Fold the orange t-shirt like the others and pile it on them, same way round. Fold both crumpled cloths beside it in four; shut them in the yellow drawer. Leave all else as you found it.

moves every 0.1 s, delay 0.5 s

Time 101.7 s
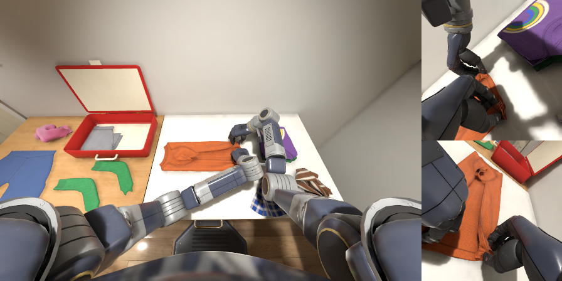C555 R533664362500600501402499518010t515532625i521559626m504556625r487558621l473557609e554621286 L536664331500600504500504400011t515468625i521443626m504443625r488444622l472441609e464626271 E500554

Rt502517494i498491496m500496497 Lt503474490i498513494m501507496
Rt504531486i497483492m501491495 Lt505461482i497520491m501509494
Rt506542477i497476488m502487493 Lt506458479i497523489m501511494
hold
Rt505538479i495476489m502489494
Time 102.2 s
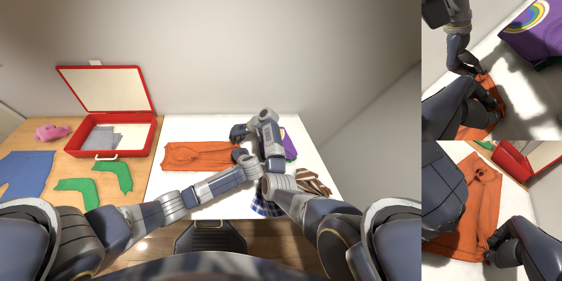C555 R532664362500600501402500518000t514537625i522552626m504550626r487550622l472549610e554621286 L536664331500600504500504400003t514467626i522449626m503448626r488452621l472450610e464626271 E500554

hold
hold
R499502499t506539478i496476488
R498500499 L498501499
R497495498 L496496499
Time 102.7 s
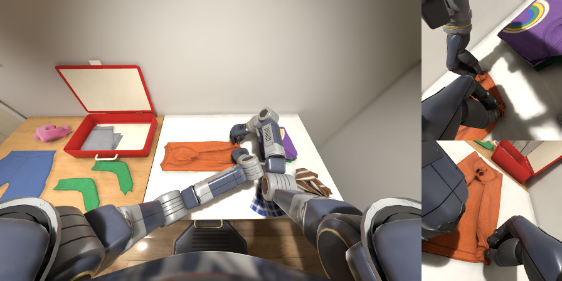C555 R532664362500600501402500518000t514541625i522552626m502548625r487547621l473549609e554621286 L536664331500600504500504400000t515463625i522449626m505448626r487453622l472451610e464626271 E500554

R495490498 L495491499
R494487499 L494487499t505461479
R494486499 L494486499
R494486499 L494486499
R495486499 L494487499
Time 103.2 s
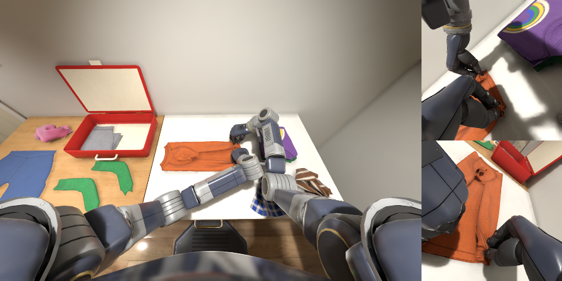C555 R532664362500600500402500518000t515541625i522552626m504548625r487547621l473549609e554621286 L536664331500600504500504400000t515463625i522449626m505448626r487453622l472451610e464626271 E500554

R495486499 L494487500
R495489499 L496489500
R497494499 L497494499
hold
hold
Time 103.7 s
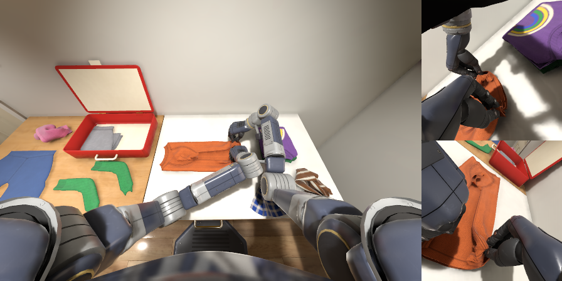C555 R529658362500600500402500517000t515541625i523552626m504548625r487547621l473549609e553621286 L533658331500600504500504400000t514462625i522450626m505448626r487453622l472451610e463627271 E500554

L500499499
hold
hold
hold
R498498499 L498498499
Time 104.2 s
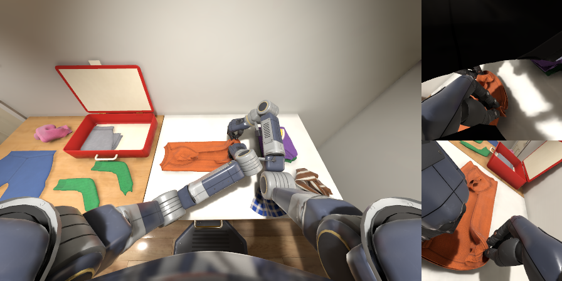C555 R528654362500600500402500517000t515541625i523552626m504548625r487547621l473549609e552620287 L531654331500600504500504400000t514462625i522450626m505448626r487453622l472451610e462627271 E500554

R494491500 L493491499
R489483502 L487483498
R485480502 L484479497
R484481502 L483480497
R484483502 L482481498
R484484502 L481483498
R483485501 L481485498
R482487501 L480486498
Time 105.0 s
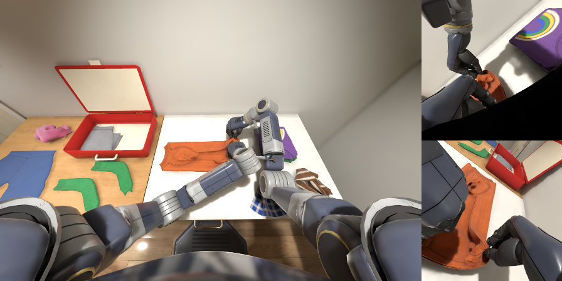C555 R525650362500600500402500517000t515541625i523552626m504548625r487547621l473549609e552619288 L528650331500600504500504400000t514462625i522449626m505448626r487453622l472451610e461627271 E500554

R481488502 L479487498
R479489501 L478488498
R478490500 L477489498
R477491500 L476489499
R477491499 L475490498
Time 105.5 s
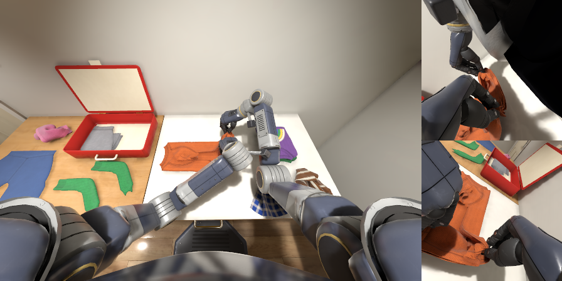C555 R517641364500600500402500517000t515541625i523552626m504548625r487547621l473549609e549616292 L519640330500600504500504400000t514462625i522449626m505448626r487453622l472451610e458628269 E500554

R476491499 L474490498
R475493499 L473491499
R475494499 L473493499
R475495499 L474495499
R476497498 L474497499
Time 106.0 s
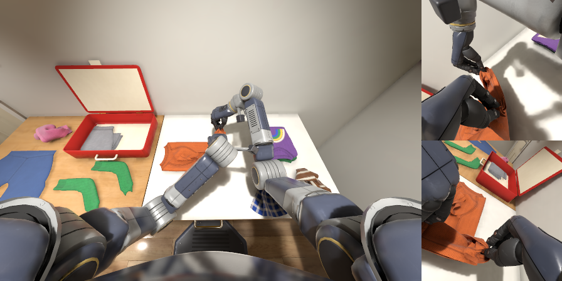C555 R506636365500600500402500517000t515541625i523552626m504548625r487547621l473549609e544614295 L507634329500600504500504400000t514462625i522449626m505448626r487453622l472451610e454630266 E500554

R476500498500500501500 L474499499
R476501499 L474502498
R476503499501500502500 L474505498
R476506499 L473506499
R477508498 L473507499
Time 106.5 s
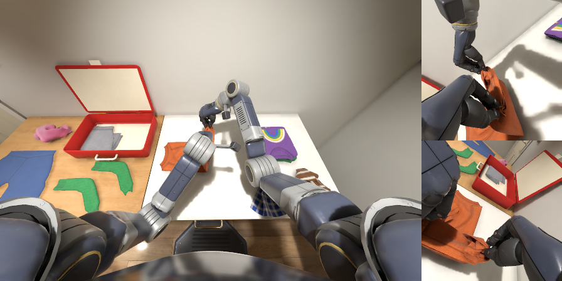C555 R492632365500600500402500517000t515541625i523552626m504548625r487547621l473549609e539611297 L493630329500600504500504400000t514462625i522449626m505448626r487453622l472451610e449632262 E500554

R477508499500500502500 L473510499
R476509499 L474511499
R477510499501500502500 L475511499
R478511498 L476512498
R479511498501500502500 L476512498m500512493
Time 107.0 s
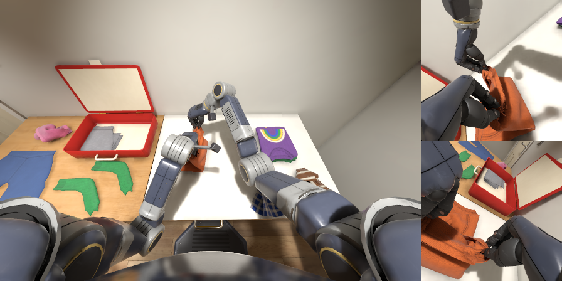C555 R479634365498600501402498517000t515541625i523552626m504548625r487547621l473549609e534609297 L478631329500600504500504400000t514462625i522449626m505448626r487453622l472451610e445634253 E500554

R479511498501500502500 L477513499
R480512499501500503500 L479514499
R480514499501500503500 L480516499
R481516498501500503500 L480518499
R482517498501500503500 L480520499
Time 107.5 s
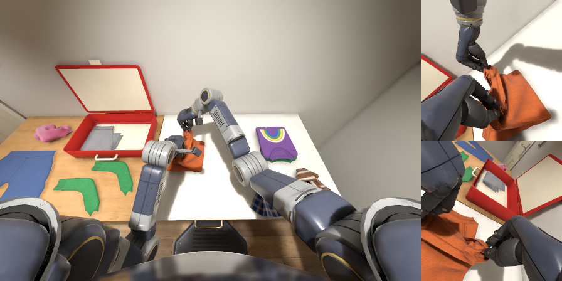C555 R466640365496600501402496517000t515541625i523552626m504548625r487547621l473549609e529607297 L464638329500600504500504400000t514462625i522449626m505448626r487453622l472451610e444634242 E500554

R482518498500500503500 L481521499
R482519498501500503500 L482522499
R484519499501500503500 L484521499
R491512499 L491513499
R497502499
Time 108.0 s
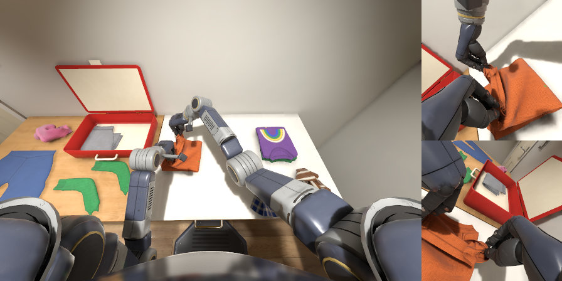C555 R454647364491600502402491517000t515541625i523552626m504548625r487547621l473549609e524605296 L452646329500600504500504400000t514462625i522449626m504448626r487453622l472451610e445634233 E500554

L501499499
hold
hold
hold
R502499498
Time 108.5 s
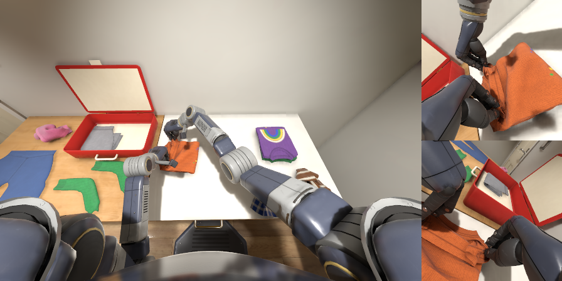C555 R445657364487599502402487517000t515541625i523552626m504548625r487547621l473549609e519601297 L443657329500600504500504400000t514462625i522449626m504448626r487453622l472451610e447633228 E500554

L502499499
hold
hold
hold
hold
hold
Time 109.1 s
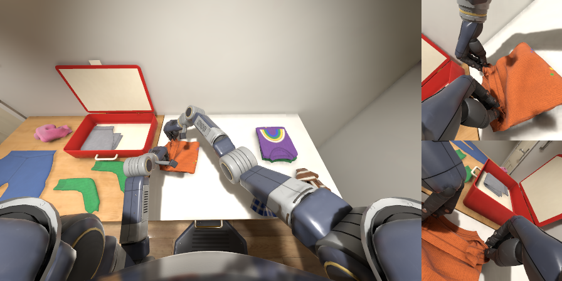C555 R445657364487599502402486517000t515541625i523552626m504548625r487547621l473549609e519601297 L443657329500600504500504400000t514462625i522449626m504448626r487453622l472451610e447633228 E500554

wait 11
Ri496476488 Lm501512494
Rt504531484i497482492m500494496r500504501l499503500 Lt505468484i497517492m501507495r500496501l499496500
Rt502508495i498500499m500509500r499514502l497512501 Lt502490495i499499499m500494499r499486501l498487501
Rt501485500i499516500m500517501r499526502l499523501 Lt501513499i499483500m500486499r499477500l499480501
Rt501478500i500518500m501521500r500518500 Lt500520500i499480500m500482500r500482500l500480500
Rt500474501i500519499m501516499r501509498l501512499 Lt501523501i498481499m500484500r501490499
Rt500487500i500510499m500511499r501506498l502507499 Lt500512501i499489499m500491500r501493500l501493499
Rt500497500m500505500l501504499 Lt500503500i500496499l501496499
Rr500504500 Lt500498500r500496500
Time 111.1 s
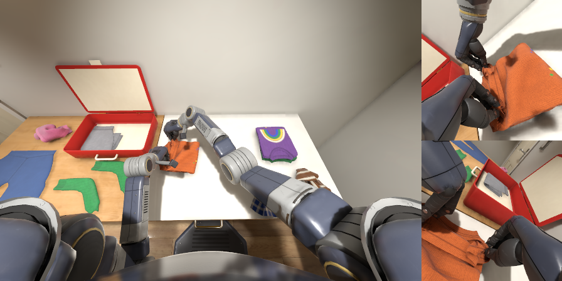C555 R445657364487599502402487517000t514542624i521554626m503549625r487551622l472552610e519601297 L443657329500600504500504400000t515461624i523448626m504446626r487449622l471447610e447633228 E500554

Ri500499500 Lt500498500i500501500
Ll500499500
hold
hold
hold
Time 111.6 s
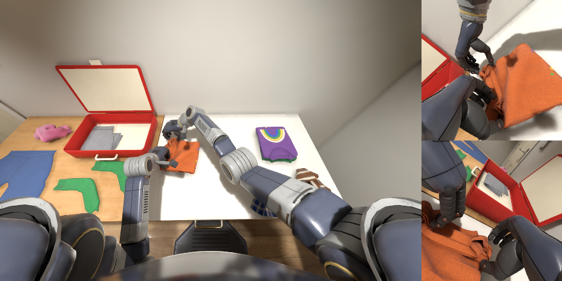C555 R445657364487599502402486517039t515519624i521574625m504573625r487572622l472574610e519601297 L443657329500600504500504400040t515481624i521426625m504427625r488428622l472426609e447633228 E500554

R502491498 L501491499500497500500
R503483498 L502483499500495500500
R504481498 L502481498500494500500
R505483498 L502484497500494500500
R508486498500498500500 L504486498500492500500
R512487498500495499500 L506487498501490500500
R517488498500494499500 L507489497501489500500
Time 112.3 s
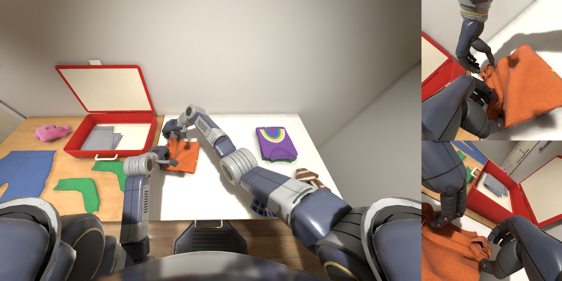C555 R446655364487599502402486517038t515520624i521573625m504573625r487574622l472575609e519602297 L443655329500600504503504400038t515480624i521427625m504427625r488426622l472424609e447633228 E500554

R522489498500495499500 L509490495500489501500
R529491498500495499500 L512490495500488501500
R533491498499494499500 L514491495501488500500
R536493498499494499500 L515493495501489500500
R536494498500495499500 L515494495500490500500
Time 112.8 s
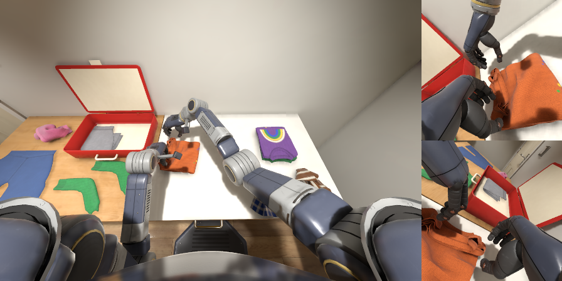C555 R450647363487599502402487512038t515520624i521573625m504573625r487574622l472575609e522604296 L445647328500600504518504402037t515480624i521427625m504427625r488426622l472424609e446633231 E500554

R523496498500496499500 L510497496500493500500
R508498499 L504499498
hold
hold
hold
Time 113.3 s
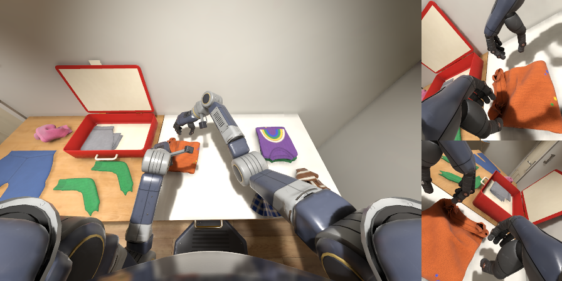C555 R466642363489599501401489502038t515520624i521573625m504573625r487574622l472575609e529607297 L451642325498600505539505408037t515480624i521427625m504427625r488426622l472424609e444634234 E500554

hold
R500500499
hold
hold
hold
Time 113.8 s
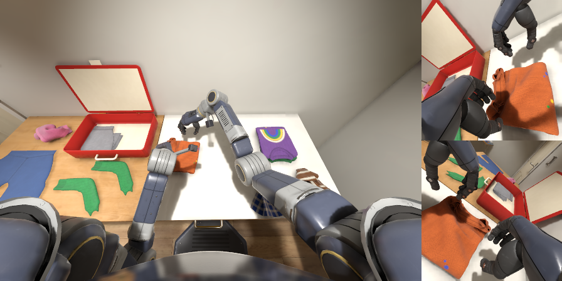C555 R470642362490599500401490499038t515520624i521573625m504573625r487573622l472575609e531608297 L453642325498600505543505410037t515480624i521427625m504427625r488426622l472424609e443634236 E500554

R505504497500497499500 L510505499499495500500
R509510494500493498500 L520510498499490499500
R511512493500492498500 L522512498499488499500
R510512493501492497500 L521511498499488499500
R509511493501492497500 L519511498499488500500
R508511494500492497500 L516511499499488500500
R506511495500492497500 L513511499499487499500
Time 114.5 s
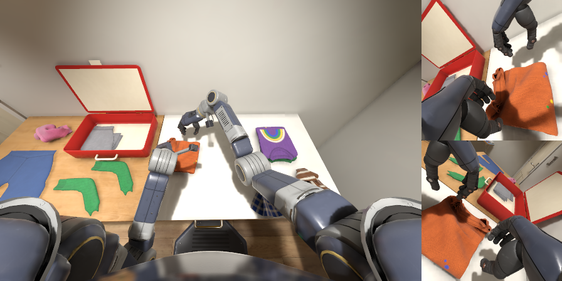C555 R471643362490600500400490498038t515520624i521573625m504573625r487573622l472575609e531608297 L455643325498600504546505411037t515480624i521427625m504427625r488426622l472424609e443634237 E500554

R505511496501492498500 L511512498499487499500
R503511496501491498500 L507511499499488499500
R502511497500492497500 L505511499499489499500
R501511498 L502512499499493499500
R501512499 L501512499
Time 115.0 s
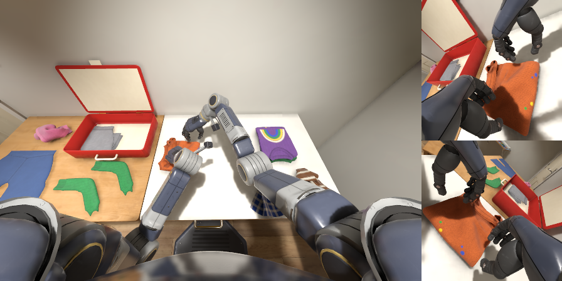C555 R476650359496600500402496482038t515520624i521573625m504573625r487573622l472575609e533608298 L465649324498600502565503424037t515480624i521427625m504427625r488426622l472424609e443634245 E500554

R500512499 L500512499
R500511498 L500512499
R500509499 L500511499
R500508499 L500508499
R500506499 L500506499
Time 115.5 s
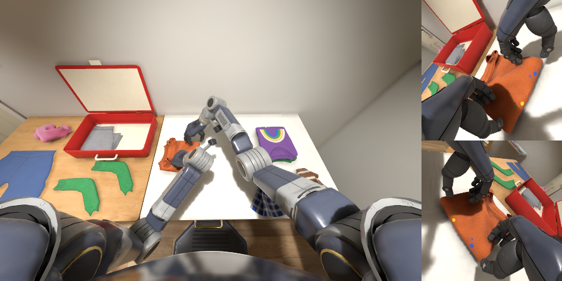C555 R478656358500600500405500469038t515520624i521573625m504573625r487573622l472575609e532605300 L469656324500600500579500439037t515480624i521427625m504427625r488426622l472424609e445634250 E500554

R501505499 L500505499
R501504499 L500505499m500500501
R501504499i501501500m500500501 L500505499i501500501
hold
R501504499500499499500m499501501 L500505499
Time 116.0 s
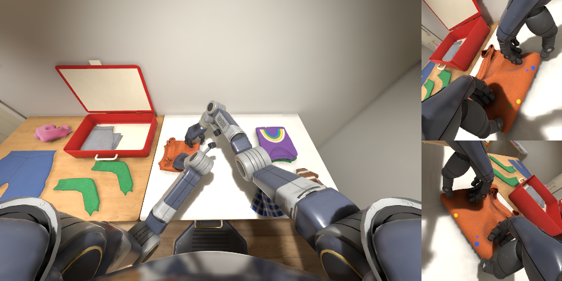C555 R477662358500600500405500469038t515520624i521573625m504573625r487573622l472575609e531605300 L469662324500600500579500439037t515479624i521427625m504427625r488426622l472424609e444634248 E500554

Li500499500m500499501
Ri500502501
R501504499
Rm500501501 Li500498500
Lt501501501m500498501
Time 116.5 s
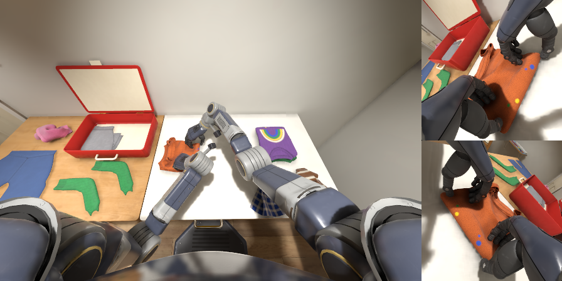C555 R477664358499600500405499470037t515520624i521572625m504573625r487573622l472575609e531604301 L469663325500600500579500439036t514479624i521428626m504428625r488426622l472424609e444634248 E500554

Ri500503500
hold
Lt502501500
Rt500505500i500496500m500495500r500495500l500495500 Lt501494500i500504500m500504501r500505500l500505500
Li500505500
Ri500496500m500495500r500495500l500495500 Li500505500m500505500r500505500l500505500
R501504499t500504500i500496500m500495500r500495500l500495500 Lt501494500i500505500m500505500r500505500l500505500
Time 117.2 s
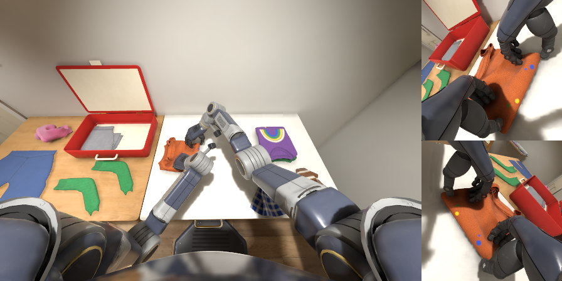C555 R477664359499600500405499469037t515520624i521572625m504573625r487573622l472575609e531603301 L469663325500600500579500439037t514479625i521427625m504427625r488426622l472424609e444634248 E500554

Rt499504500i500496500m500495500r500495500l500495500 Lt500494500i500505500m500505500r500505500l500505500
Rt499504500i500496500m500495500r500495500l500495500 Lt500493499i500505500m500505500r500505500l500505500
Rt500504500i500496500m500495500r500495500l500495500 Lt501498499i500506500m500505500r500505500l500505500
Rt500505500i500496500m500495500r500495500l500494500 Lt501499499i500506500m500505500r500505500l500505500
Ri500495500m500495500r500495500l500494500 Li500506500m500505500r500505500l500505500
Rt500505500i500495500m500495500r500495500l500494500 Li500507499m500505500r500505500l500505500
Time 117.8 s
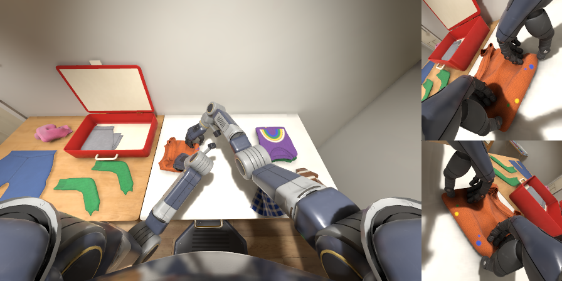C555 R477663359499600500405499469029t516525624i521569625m504568625r487568622l472569609e531603301 L469663325500600500579500439029t515476625i521432625m504432625r488432622l472430609e444634248 E500554

Rt500505500i500495500m500495500r500495500l500494500 Lt501499500i500507499m500505500r500506500l500505500
Rt500505500i500494500m500495500r500495500l500494500 Li500507499m500505500r500506500l500505500
Rt500506500i500493500m500494500r500494500l500494500 Li500506500m500505500r500506500l500505500
Rt500507499i500496499m500494499r500494500l500494500 Li500506500m500505500r500506500l500505500
Rt500507499i500498499m500494499r500494500 Li499507499m500506500r500506500l500505500
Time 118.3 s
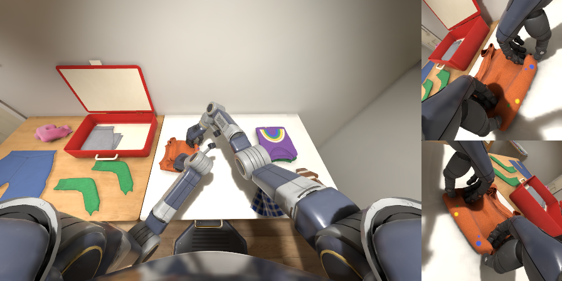C555 R477663358499600500405499469018t515531625i521564626m504563625r487560622l472561609e531603301 L469663325500600500579500439021t514475624i521438626m504438625r488440622l472438609e444634248 E500554

Rt500508499m500498499 Li499508498m500501499l500505500
Rt499505499i500497499r500499500 Lt501485497i499508497m500504498
Rt501515495i499490497m500495498r500502500l500503500 Lt503471491i499514494m500507496
Rt502528487i499483494m500490496 Lt505460483i498519490m501510495
Rt505538479i499476490m501487494 Li497519490m501509496
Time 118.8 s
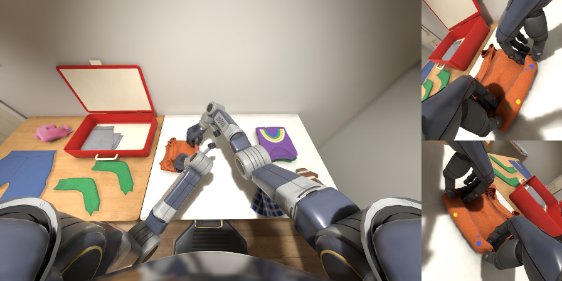C555 R477663358499600500405499469008t516535625i521560626m504558626r487551622l472551610e531603301 L469663325500600501579500439015t515475624i522446627m504444626r487449622l472447609e444634248 E500554

Rt504536480 Lt504468485
R502504499 Lt504467485i497521490m500509497
Lt504467484m500509496
R501504499 Lt504466484i496522489m500510496
Lt505465483m500511496
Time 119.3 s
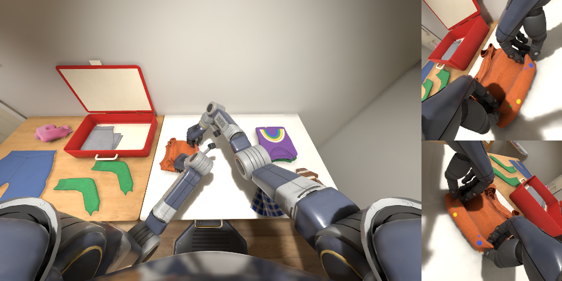C555 R477663358499600500405499469002t516541624i521559626m504556625r487550622l472552610e531603301 L469664325500600500579500439000t515465623i522451625m505449623r487452622l472451609e444634248 E500554

R501504499
Rm500489495 Lt504464483m500511495
R500504499 Lt504463482m501511494
hold
R500504499
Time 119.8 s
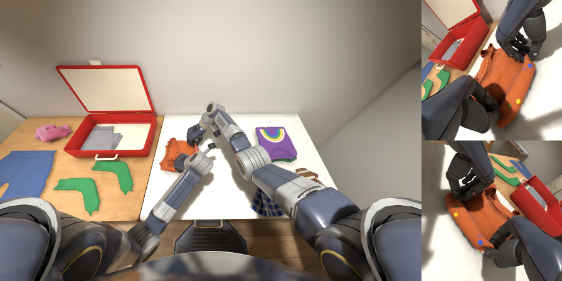C555 R477664358499600500405499468001t516542624i516559625m504555625r487550622l472553610e531604301 L469664325500600500579500439000t515465623i522451625m505450624r488452622l472451609e444634248 E500554

hold
R500504499
hold
hold
R500504499
